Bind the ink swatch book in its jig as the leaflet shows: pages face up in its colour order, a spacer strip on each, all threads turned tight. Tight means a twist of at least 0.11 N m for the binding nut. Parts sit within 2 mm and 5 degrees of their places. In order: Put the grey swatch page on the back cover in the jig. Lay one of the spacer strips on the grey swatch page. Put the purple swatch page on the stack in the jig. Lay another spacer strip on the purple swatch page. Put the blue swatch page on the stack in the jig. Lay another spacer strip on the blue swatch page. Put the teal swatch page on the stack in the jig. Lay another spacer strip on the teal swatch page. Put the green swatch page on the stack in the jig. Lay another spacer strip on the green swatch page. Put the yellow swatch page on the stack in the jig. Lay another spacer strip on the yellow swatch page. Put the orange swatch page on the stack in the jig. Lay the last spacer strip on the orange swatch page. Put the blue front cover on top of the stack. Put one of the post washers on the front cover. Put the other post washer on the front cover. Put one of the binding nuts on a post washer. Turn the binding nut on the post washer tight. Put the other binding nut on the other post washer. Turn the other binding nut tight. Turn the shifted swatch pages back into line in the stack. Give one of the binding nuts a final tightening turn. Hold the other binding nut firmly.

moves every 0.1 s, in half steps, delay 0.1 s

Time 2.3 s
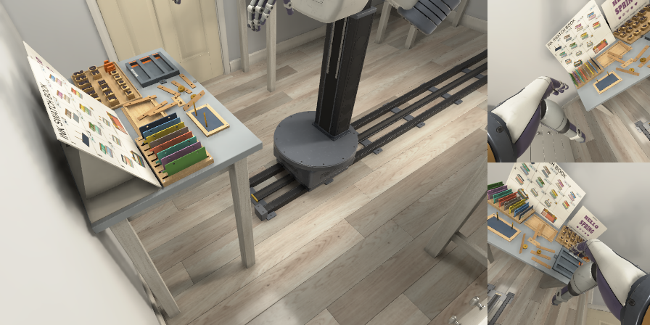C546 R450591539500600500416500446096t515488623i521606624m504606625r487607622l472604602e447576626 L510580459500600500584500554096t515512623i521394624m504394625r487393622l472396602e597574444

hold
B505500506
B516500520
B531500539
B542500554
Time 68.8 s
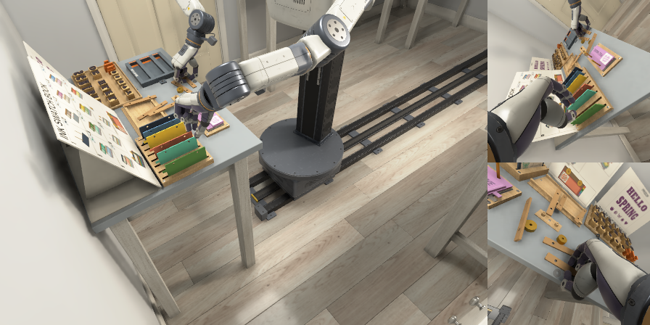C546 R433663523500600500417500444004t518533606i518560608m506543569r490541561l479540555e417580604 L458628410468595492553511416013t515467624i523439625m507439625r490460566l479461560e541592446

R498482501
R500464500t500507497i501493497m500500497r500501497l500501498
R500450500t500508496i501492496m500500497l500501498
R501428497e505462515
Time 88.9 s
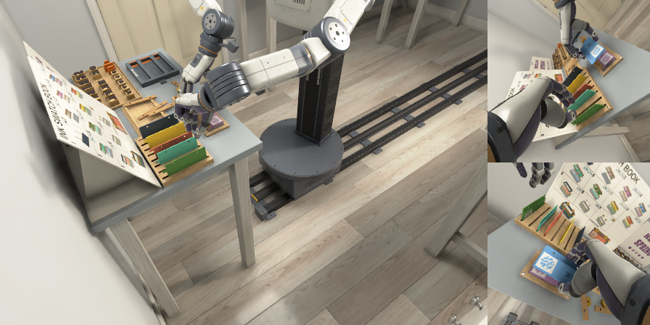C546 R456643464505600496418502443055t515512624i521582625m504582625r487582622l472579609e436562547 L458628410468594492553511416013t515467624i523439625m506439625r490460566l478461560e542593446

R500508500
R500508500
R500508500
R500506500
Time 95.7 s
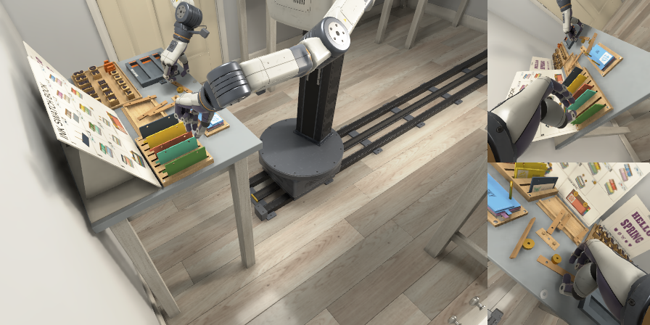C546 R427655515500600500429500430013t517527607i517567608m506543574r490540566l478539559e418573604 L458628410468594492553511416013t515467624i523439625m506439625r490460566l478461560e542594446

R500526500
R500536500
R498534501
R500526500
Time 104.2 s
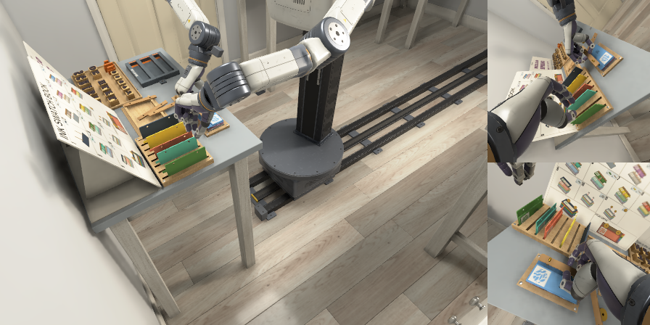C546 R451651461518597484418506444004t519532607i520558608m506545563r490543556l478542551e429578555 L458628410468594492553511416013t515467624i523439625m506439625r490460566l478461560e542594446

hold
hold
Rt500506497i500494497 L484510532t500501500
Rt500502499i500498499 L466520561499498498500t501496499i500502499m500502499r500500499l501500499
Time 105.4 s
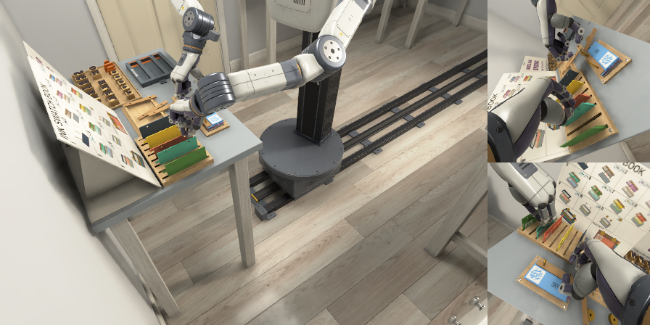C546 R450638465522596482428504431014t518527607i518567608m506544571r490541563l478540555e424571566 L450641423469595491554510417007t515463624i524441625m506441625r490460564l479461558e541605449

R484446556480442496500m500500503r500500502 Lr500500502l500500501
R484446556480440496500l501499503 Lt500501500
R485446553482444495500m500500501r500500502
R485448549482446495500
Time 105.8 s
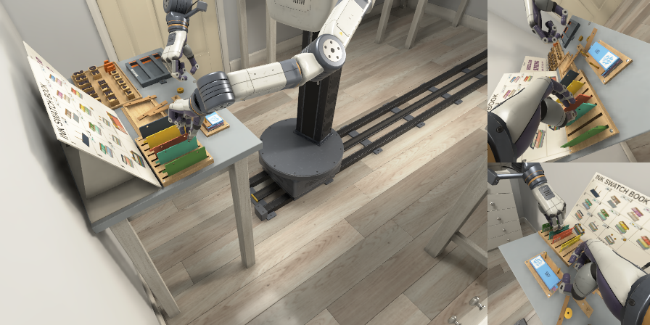C546 R447627477532593481461494408014t518527606i517567608m506544574r490540565l479539559e418570588 L450641423469595491554510417012t515467624i524440626m506440625r490460566l479461559e542605449

R486448546482446495500e492538570
R483448549482446495500e494556564
R487462539485458496500
R494480520492476497500
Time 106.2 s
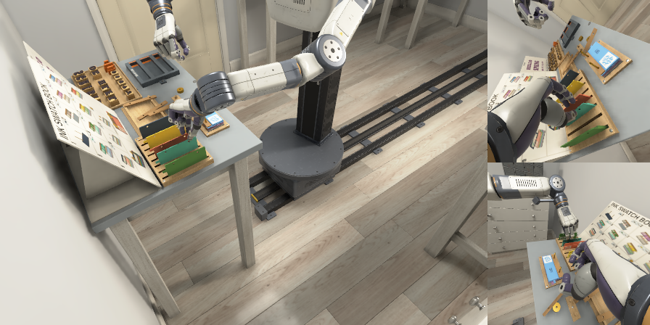C546 R444617486541590482494483402014t518527606i517567608m506544574r490540566l479539559e417578600 L450641423469595491554510417012t515467624i524440626m506440625r490460566l479461559e542605448

hold
hold
hold
hold
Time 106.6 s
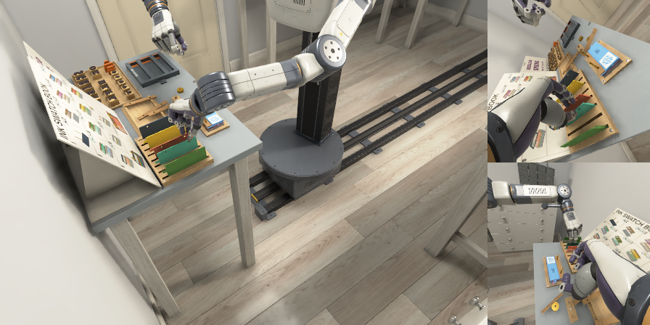C546 R444616486542589483498483402014t518527606i517567608m506544574r490540566l479539559e417579600 L450641423469595491554510417012t515467624i524440626m506440625r490460566l479461559e542605448

hold
hold
R500502500
hold
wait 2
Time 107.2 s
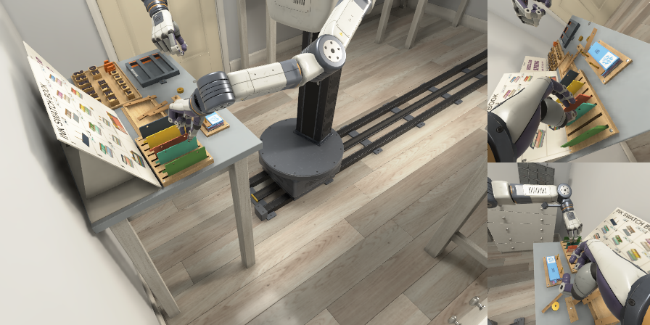C546 R444616487542589483498483402014t518527606i517567608m506544574r490540566l479539559e417579600 L450641423469595491554510417012t515467624i524440626m506440625r490460566l479461559e542605448

Rt500499502i500501503m500500502
Rt500493510i499510512m499501514r500499505l500500502
Rt501479517i500525517m498515536r499502528l501498515
Rt501469514i502532511m498547546r497530552l498512540
Rt500471506i505525503m499558534r497559548l493546545
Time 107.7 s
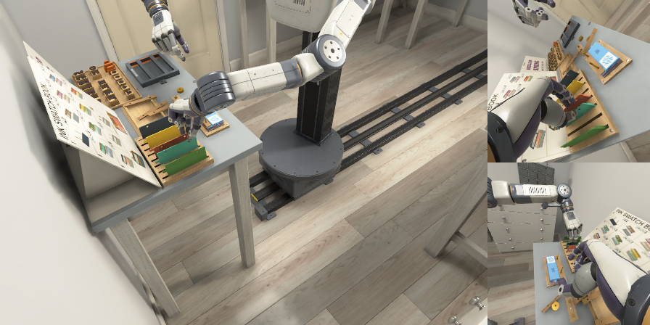C546 R444616487542589483498483402041t519513621i517587624m505550602r490539585l480536570e417579600 L450641423469595491554510417012t515467624i524440626m506440625r490460566l479461559e542605448

Rt497481500m500545513r499557525l492566525
Ri502505500r500536504l493550503
Rt497497499m500507499r500516498l500522493
Rl501507496
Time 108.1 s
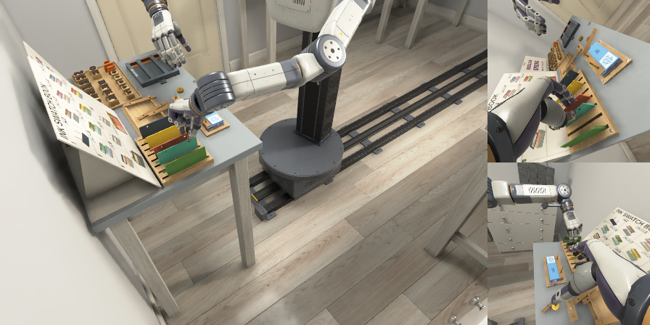C546 R444616487542589483498483402096t516488623i521606624m504605625r487603623l471601604e417579600 L450641423469595491554510417012t515467624i524440626m506440625r490460566l479461559e542605448

Rt499502501i500499501m500499500r500502499l501502499
Rt500510501i500488501m500488500r500489499l500494503 L500508500
Rt500509501i500489501r500489500l500492504 L500522500
Rt500512501i500495500m500490500r500490500l500493503 L500530500
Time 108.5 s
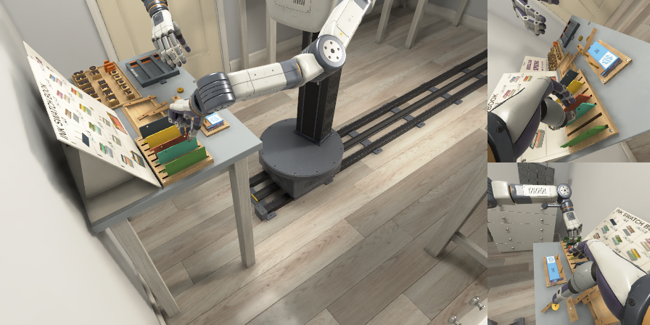C546 R444616487542589483498483402086t515494624i521595626m504596625r487597622l472598606e417579600 L450642423469595491554510417012t515467624i524440626m506440625r490460566l479461559e541606449

Ri500496500r500495500l500496502 L500530500
Rt500499500i500498500m499500500 L500522500
Rt500496498i500497500m500499500
Rt500500499
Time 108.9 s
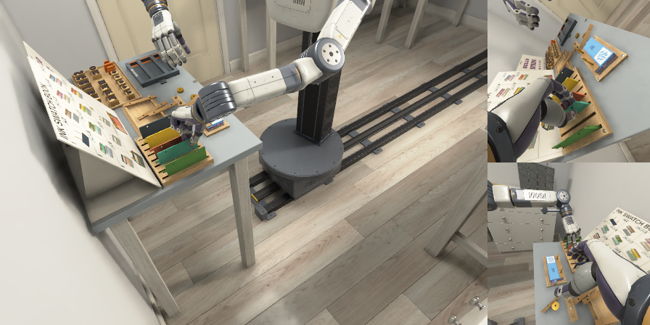C546 R444616487542589483498483402079t515499625i521592626m504593625r487592622l472594608e417579600 L450647423469595491554510417012t515467624i524440626m506440625r490460566l479461559e541608450

Rt500501499
Rt500503500 Lt500499500i500502500m500501500
Rt500504500i500497500m500498500 Lt500495500i500506500m500505500
Rt500501500i500499500m500499500
Rt500501500i500501500m500501500 Lt500495500i500506500m500506500
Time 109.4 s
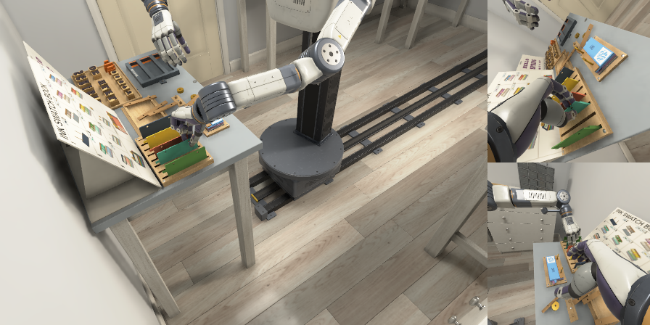C546 R444616487542589483498483402073t515503625i521590625m504591625r487592622l472594608e417579600 L450647423469595491554510417006t515464624i524443626m506443626r490460566l479461559e541608450

Rt500499500m500501500 Lt500495500i500505500m500505500
Ri500501500 Lt500495500m500505500
Lt500497499i499503499m500502499
Lt501491496i498505497m500504497r500499498l500499498
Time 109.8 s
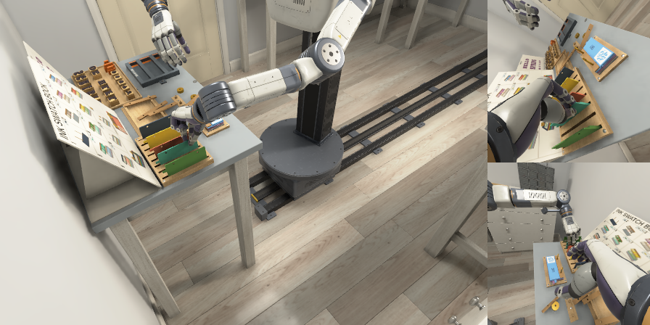C546 R444616487542589483498483402074t515502625i521591626m504591625r487592622l472594608e417579600 L450647423469595491554510417000t515461625i524448626m506447626r490460566l479461559e541608449

Lt502485494i498507497m499506496r500500497l501500497
Lt502484494i498507497m499506496l501499497
R504498476499500498500 L500480500i498508497m499507496r500500497l501499497
R510496436500500496500 L500450500r500500497
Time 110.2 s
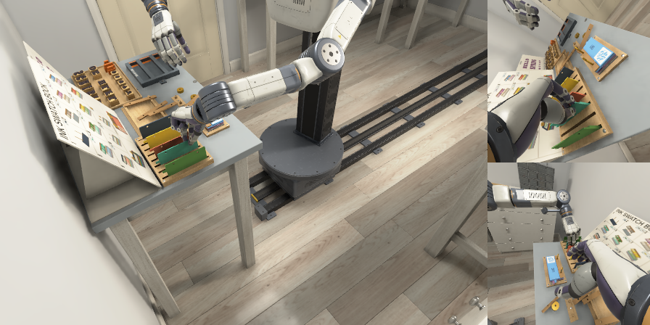C546 R444616486542589483498483402074t515502625i521591626m504591625r487592622l472594608e417579599 L450647423469595491554510417000t515460624i524448625m506448625r490460563l479461556e541608449

R519496406499500494500 L499426498m500507497r500500497l500500498
R521496396499500494500 L499424498r500500497l500500498e502462490
R515496423500500496500 L505428506512500501500e502466490
R508496464499500498500 L511434519527502501500r500499497l500499498
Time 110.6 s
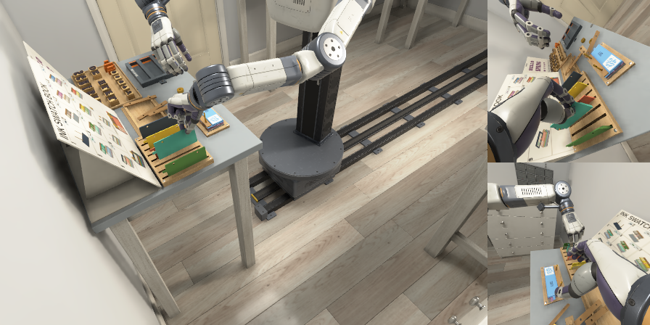C546 R448615468546587484497483402074t515502625i521591626m504591625r487592622l472594608e419580580 L450632423469595492554510417000t515460624i524449625m506448625r491460559l479460554e542601447

L517452532543504502500
L517472538552506503500
L522490538558506502500t501485494r499499499l500499499
L523496540561506503500
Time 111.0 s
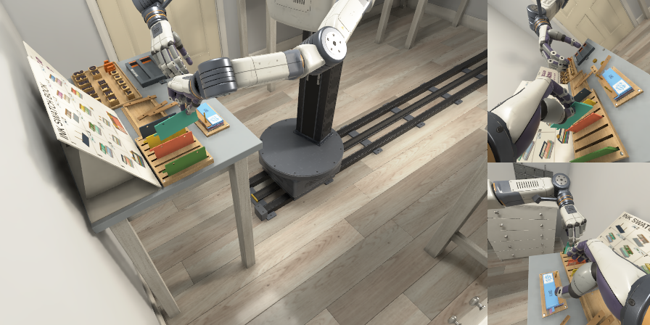C546 R448615466546587483497482402074t515502625i521591626m504591625r487592622l472594608e419580580 L453624430467592521551536422000t515460624i524449625m506448625r491459557l479459552e540601448

L521496541558506502500
L522496543558506502500r500499499
L520496544558506502500
L522500543559506504500
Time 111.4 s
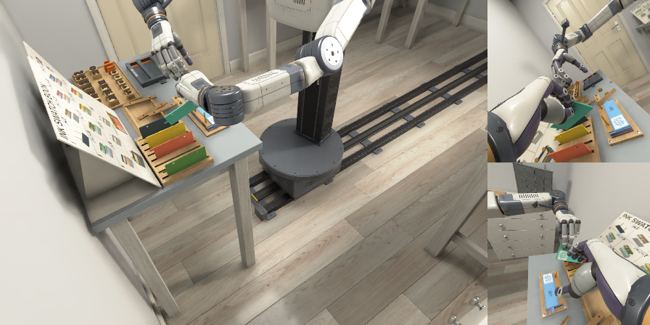C546 R448615466546587483497482402074t515502625i521591626m504591625r487592622l472594608e419580580 L458622440467574558547566442000t515460624i524448625m506448625r490458556l478458551e541610451

L520498544559506504500
L523498545558506502500
L522498547560506501500e524578533
L522500547561506503500
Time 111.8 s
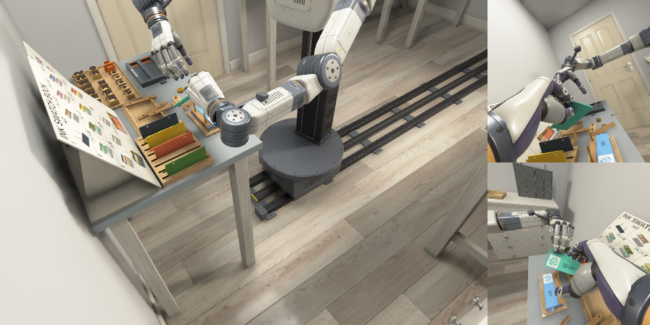C546 R448615466546587483497482402074t515502625i521591626m504591625r487592622l472594608e419580580 L462620450468544584544585472000t515460624i524448625m506448625r490458556l478458551e544624456

L516500535546504503500
L507500516522502501500
L502498504
hold
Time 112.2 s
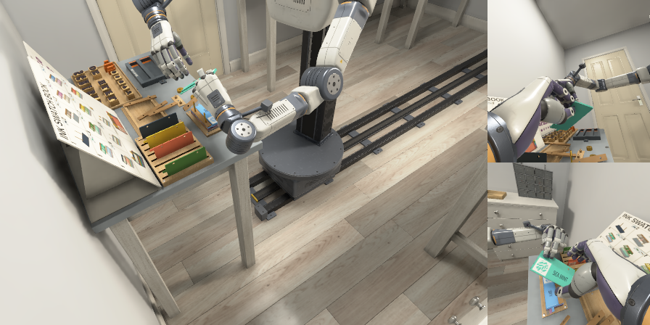C546 R448615466546587483497482402074t515502625i521591626m504591625r487592622l472594608e419580580 L464619456469521593542591493000t515460624i524448625m506448625r490458556l478458551e547632461

hold
R505512496494500496500
R512530492484502490500
R516542491483504488500
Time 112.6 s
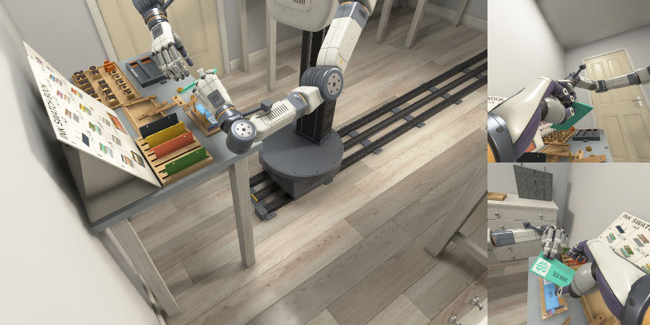C546 R449618465549585479496478403074t515502625i521591626m504591625r487592622l472594608e419583580 L465619456470521593542591494000t515460624i524448625m506448625r490458556l478458551e547633461

R516538491488502492500
R516530491
R516524491497500499500 L500500500
R511518495e501500493
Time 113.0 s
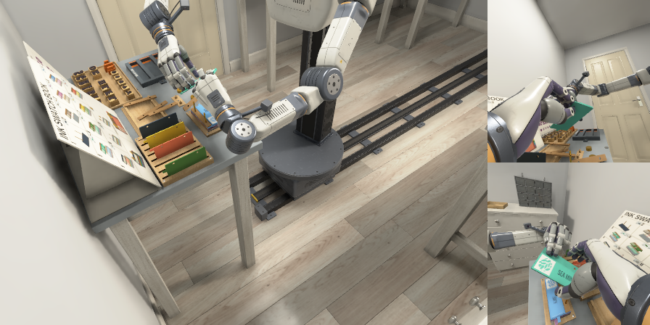C546 R453624463552582474494473404074t515502625i521591626m504591625r487592622l472594608e419590580 L465619456470521593542591494000t515460624i524448625m506448625r490458556l478458551e547633461

R505510498e500494496
Re500496500
hold
hold
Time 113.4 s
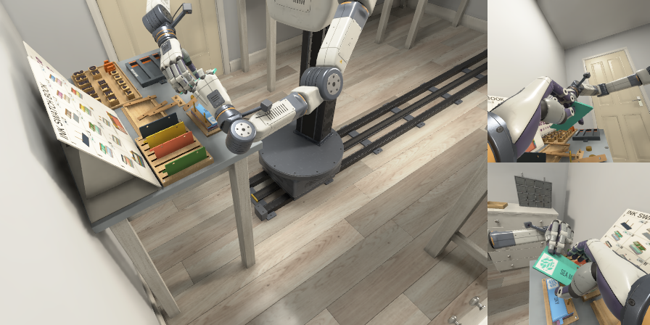C546 R453625463552581474494473404074t515502625i521591626m504591625r487592622l472594608e419589580 L464619456470521593542591494000t515460624i524448625m506448625r490458556l478458551e547632461

Ri500499500m500499500r500499500l500499500
Rt500511500i500489500m500488500r500488500l501489502
Ri500489500l500487501
Rt500511500i500489500m500489500r500489500l500493501
Rt500503500i500495500l500496500
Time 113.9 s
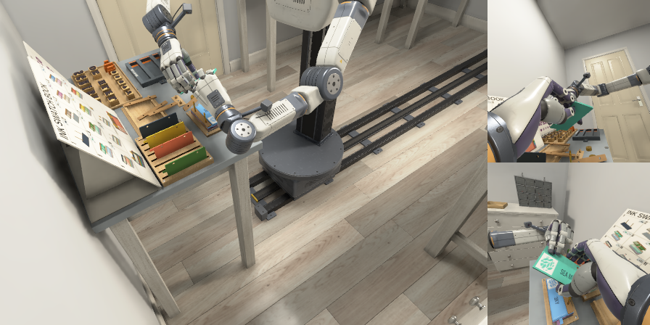C546 R453625463552581474494473404057t515510625i521583626m504582625r487582622l473583609e419589580 L464619456470521593542591494000t515460624i524448625m506448625r490458556l478458551e547632461

Rt500501500i500499500m500500499r500496500l500497500
Rt500506500i500499500r500499500
Rl500498500
Ri500498499m500498500
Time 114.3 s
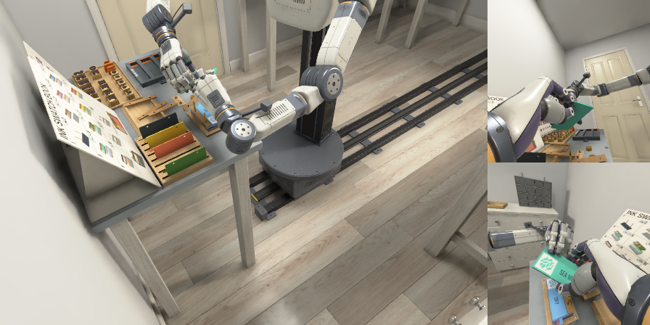C546 R453625463552581474494473404056t516510625i521580626m504581625r487579622l472579609e419589580 L464619456470521593542591494000t515460624i524448625m506448625r490458556l478458551e547632461

Rt499506499l500499500
Rr500499500l500499500
Ri500497500 Lt502486495i499506498r500499500
Lt501493498i499503499m500504498
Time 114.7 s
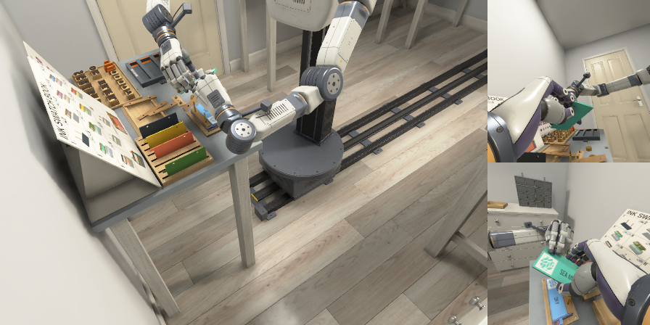C546 R453625463552581474494473404055t515511624i521581625m504580625r487580622l472577609e419589580 L464619456470521593542591494000t515460624i524448625m506448625r490458556l478458551e547632461

Lt500501500i499500500m500499500r500501500
Lt500502500i500498500m500498500r500501500
Lt500504500i500495500m500496500
Lt500507500i501491500m500492500r500501502l500501502
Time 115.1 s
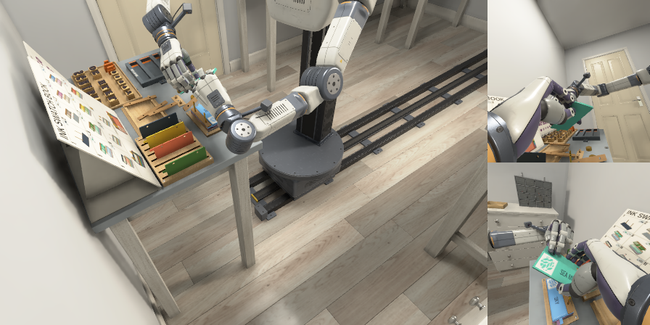C546 R453625463552581474494473404055t515510624i521580625m504580625r487580622l472577609e419589580 L464619456470521593542591494001t515462624i524447626m507446625r490458556l478458551e547632461

Lt500506500i500493500m500494500r500501504l501502503
Lt500503500l500502505
Lr500501506l500500504
Ll500500503
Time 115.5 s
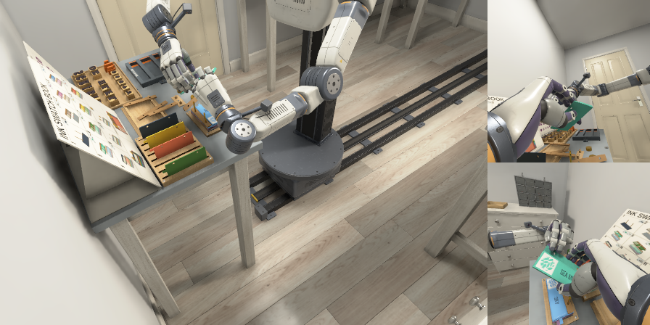C546 R453625463552581474494473404055t515510624i521580625m504580625r487580622l472577609e419589580 L464619456470521593542591494014t515468624i524439626m507439625r490459560l478460555e547632461

Lr500500504
L507498486r500500502l500500502
L515492465496500502500r500500502
L530486451482498499500l500500501
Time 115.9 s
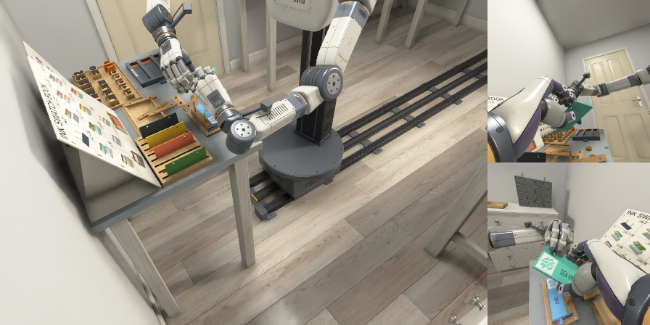C546 R453625463552581474494473404055t515510624i521580625m504580625r487580622l472577609e419589580 L465619455470521593542591493014t515468624i524439626m507439625r490460565l478460558e547630460

L548482450462498498500l501501501
R503502501506510504500 L551484453451496498500
R507504501515524509500 L538490454451496498500
R507506501520534511500 L520498458453496497500
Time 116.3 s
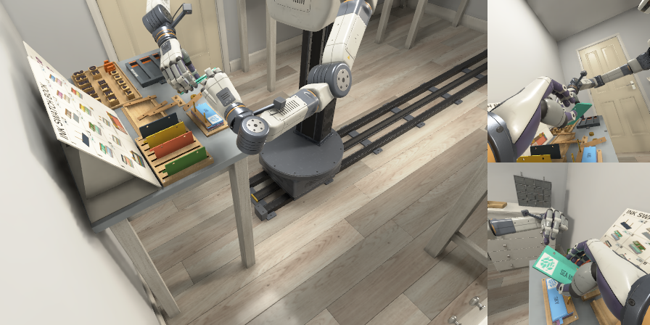C546 R454626463549583474490475404055t515511624i521580625m504580625r487580622l472577609e419582579 L474617444468544584543586471014t515467624i524439626m507439625r490460566l479461559e553623451

R507508501520536511500 L501502458455496498500
R505508502520536511500e515428476 L486508460457496498500
R504508500521538512500e514466472 L474510457455496498500
R504510500524542513500 L468514453450496496500
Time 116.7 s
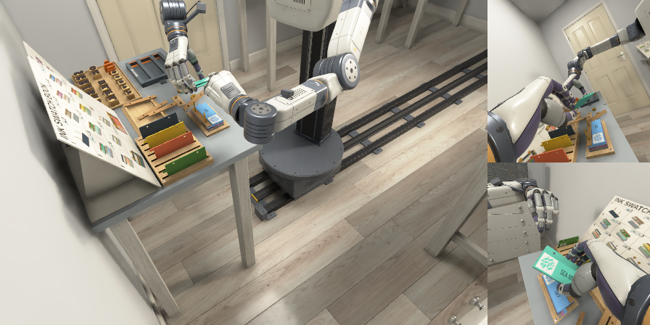C546 R454628463536590476468487406055t515511624i521580625m504580625r487580622l472577609e422567574 L474619435467568565546572448014t515467624i524439626m507439625r490460566l479461559e551612446

R505510498526546514500 L464516450446496498500
R508510499526546514500 L465518448444494497500
R509512496524546515500 L464520446442494498500
R508516499524546515500e541474426 L463520447442494498500
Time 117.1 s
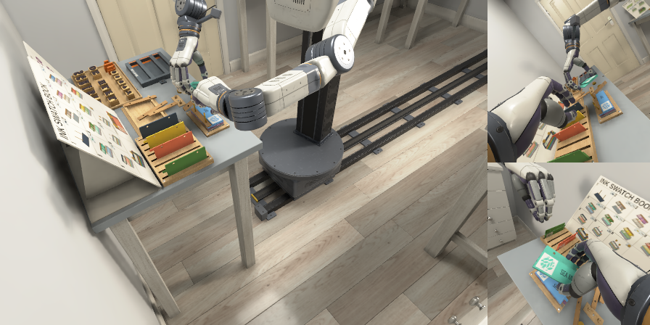C546 R455630463520597483441498419055t515511624i521580625m504580625r487580622l472577609e427562563 L467623423467588534550547427014t515467624i524439626m507439625r490460566l479461559e544599445

R508524499526544514500e548478421 L462520449444496497500
R508534499525540513500e549490423 L463520449444494497500
R505542498518528510500 L471514460458496499500
R502546499509514505500 L486508480478498501500
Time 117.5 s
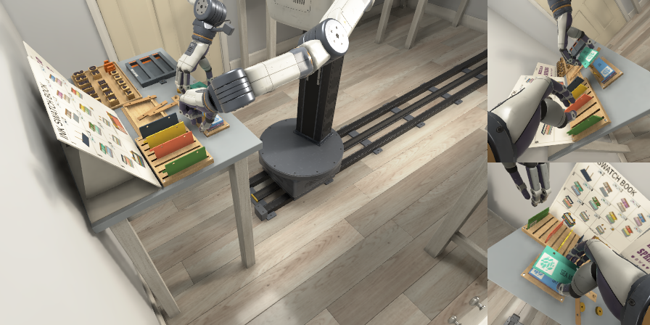C546 R456636463507600495420503440055t515511624i521580625m504580625r487580622l472577609e435560549 L459628412469595497553515416014t515467624i524439626m507439625r490460566l479461559e540593446

R498534501
R501518502
hold
L500500500
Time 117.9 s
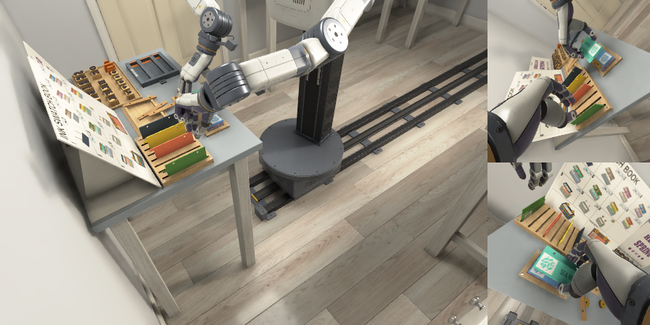C546 R456641464506600497418503443055t515511624i521580625m504580625r487580622l472577609e436563548 L458628410468595492553511416014t515467624i524439626m507439625r490460566l479461559e541594446

Rt501506500
hold
R499502498
R499506498501500502500
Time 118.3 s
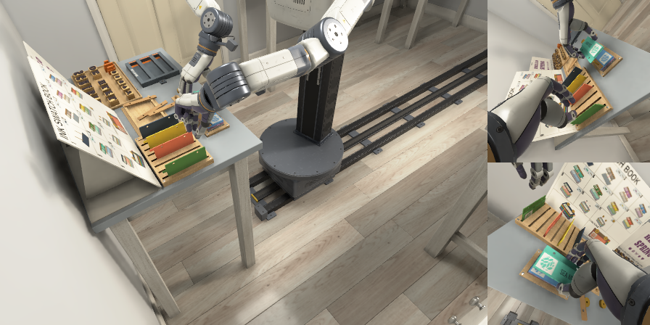C546 R456641464506600497418503443055t516511624i521580625m504580625r487580622l472577609e436563548 L458628410468595492553511416014t515467624i524439626m507439625r490460566l479461559e541594446

R499510498502500504500
R499510498504500505500
R499510498
R500508500
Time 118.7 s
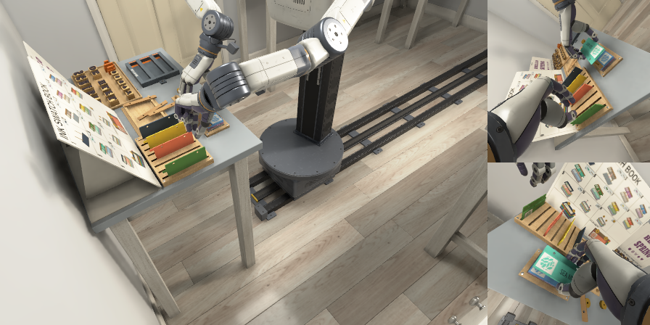C546 R456643463504600499418502443055t516511624i521580625m504580625r487580622l472577609e437564546 L458628410468595492553511416014t515467624i524439626m507439625r490460566l479461559e541594446

R500508500
R500508500
hold
Rt499506500r501499499
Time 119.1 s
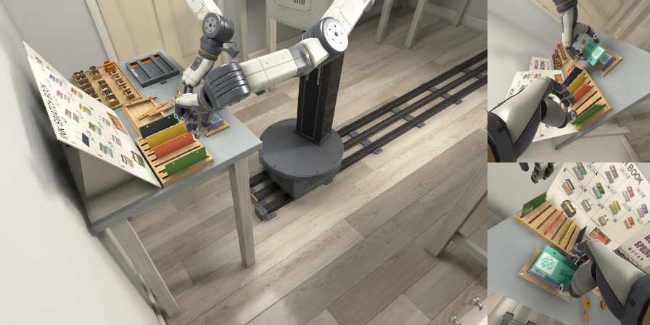C546 R456645463503600499418502443055t516511624i521580625m504580625r487580622l472577609e437565546 L458628410468595492553511416014t515467624i524439626m507439625r490460566l479461559e541594446

R502500499
hold
hold
hold
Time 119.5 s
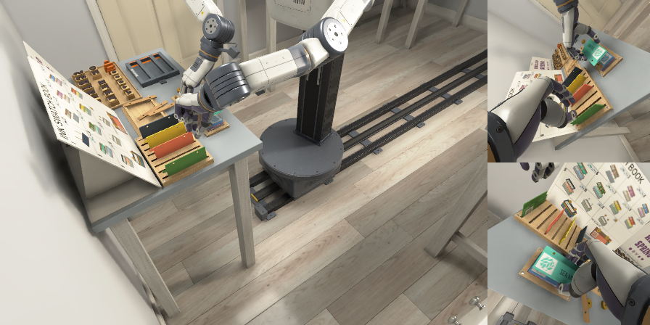C546 R456645463503600499418502443055t515511624i521580625m504580625r488580621l472577609e437565545 L458628410468595492553511416014t515467624i524439626m507439625r490460566l479461559e541594446

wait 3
R500512500497500499500t500507499m500497499
R498526501497500497500t500509499i500496500
R498538501e498518496
R500538500t500510500i500494500m500496500l500498500e503514492
R502524499e502512495
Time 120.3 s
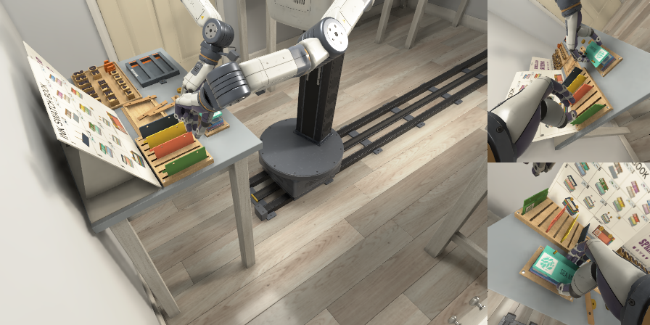C546 R456651463505600498418503443054t515511624i521580625m504580625r488580621l472577609e437568545 L458628410468595492553511416014t515467624i524439626m507439625r490460566l479461559e541594446

Re498508501
Rm500496499
hold
hold
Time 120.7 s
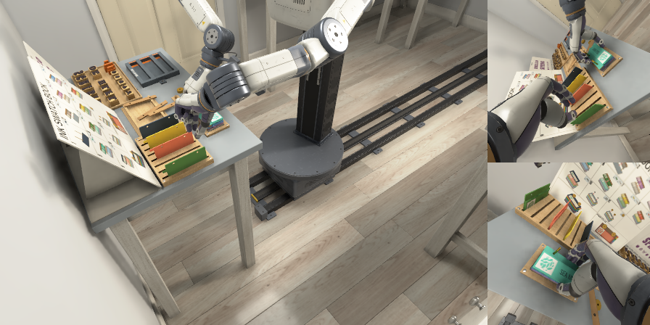C546 R456653463505600498418503443054t515511625i521580626m504580625r488579621l472575609e436569545 L458628410468595492553511416014t515467624i524439626m507439625r490460566l479461559e541594446

Rt500508500i500496500m500497500
Rt500503500i500499500m500499500r499500500
Rt500499500i500501500m500501500r500501500l500501500
Rt500497500i500503500m500503500r500504500l500504500
Rt500495500i500505500m500505500r501506500l500506500
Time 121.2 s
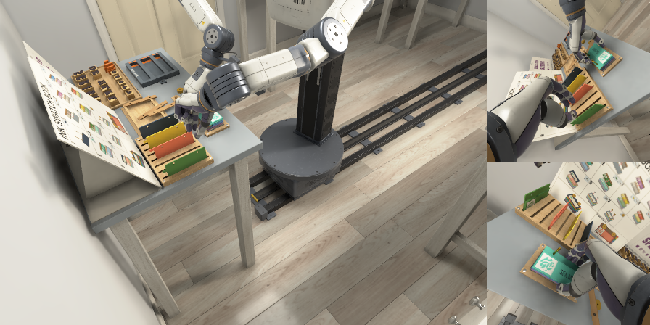C546 R456653463505600498418503443057t515509625i521581626m504581625r488581621l472577609e436569545 L458628410468595492553511416014t515467624i524439626m507439625r490460566l479461559e541594446

Rt500491500i500511500m500510500r500511500l501513499
Rt500494500i500508500l501511499
hold
hold
